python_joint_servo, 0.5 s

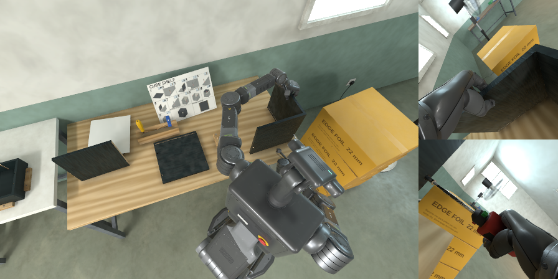R joints 44 -8 -93 51 -35 -91 111, 546 21 819, 66 -33 -67, 63 -24 74, 0, tips 15 37 119, 21 52 123, 5 44 119, -12 48 120, -28 64 109. L joints 79 45 -72 60 93 -54 -23, 651 325 1025, 9 -4 -100, -85 52 -10, 8, tips 15 -32 124, 20 -56 126, 6 -55 126, -13 -53 122, -30 -52 110. Torso joints 357. Base. Camera -295 1 2033, 34 38 -86, 73 -69 -2
right.servo_j([0.770, -0.144, -1.621, 0.895, -0.604, -1.590, 1.933])
right.gripper.move(0.000)
right.move_thumb(0.015, 0.037, 0.119)
right.move_index(0.021, 0.052, 0.123)
right.move_middle(0.005, 0.044, 0.119)
right.move_ring(-0.012, 0.048, 0.120)
right.move_little(-0.028, 0.064, 0.109)
left.servo_j([1.374, 0.792, -1.263, 1.042, 1.619, -0.934, -0.408])
left.gripper.move(0.008)
left.move_thumb(0.015, -0.032, 0.124)
left.move_index(0.020, -0.056, 0.126)
left.move_middle(0.006, -0.055, 0.126)
left.move_ring(-0.013, -0.053, 0.122)
left.move_little(-0.030, -0.052, 0.110)
torso.move(0.357)
base.move(0.000, 0.000, 0.000)

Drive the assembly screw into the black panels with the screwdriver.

right.servo_j([0.778, -0.164, -1.604, 0.874, -0.591, -1.575, 1.928])
right.move_thumb(0.016, 0.066, 0.106)
right.move_index(0.019, 0.033, 0.114)
right.move_middle(0.005, 0.043, 0.119)
right.move_ring(-0.012, 0.046, 0.120)
right.move_little(-0.027, 0.062, 0.109)
left.servo_j([1.342, 0.805, -1.257, 1.077, 1.629, -0.898, -0.407])
left.gripper.move(0.000)
left.move_thumb(0.022, -0.077, 0.098)
left.move_index(0.019, -0.030, 0.112)
left.move_middle(0.005, -0.040, 0.118)
left.move_ring(-0.012, -0.048, 0.119)
left.move_little(-0.027, -0.050, 0.108)
